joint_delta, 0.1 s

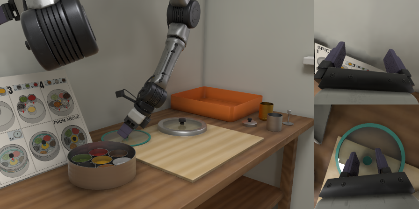R joints 12 44 -100 83 -54 -38 -65, 188 -245 37, 54 28 -80, 45 -89 0, 41. L joints -32 4 -44 137 -73 -55 -122, 281 80 441, 95 14 -27, 18 -98 12, 94. Torso joints 738. Base. Camera -601 572 429, 60 -76 -25, -79 -62 0

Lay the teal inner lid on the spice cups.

R500500500500501500500469 B500500500
